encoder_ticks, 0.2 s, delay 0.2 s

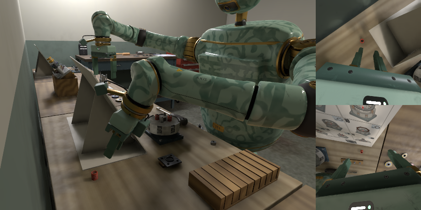R joints 122 64 -96 99 -123 123 -28, 501 -368 189, 1 -1 -100, 36 -93 1, 110. L joints 89 30 -75 89 98 -83 -148, 623 82 81, 31 -34 -89, -75 -67 0, 32. Torso joints 237. Base. Camera 764 516 342, -50 -81 -31, -86 52 2
3434,2776,951,3180,647,3451,1730,110,3059,2392,1194,3056,3166,1099,367,32,237,0,0,2048

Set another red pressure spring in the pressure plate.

3434,2777,951,3180,647,3451,1730,110,3040,2311,1207,2892,3143,1136,260,32,237,0,0,2048
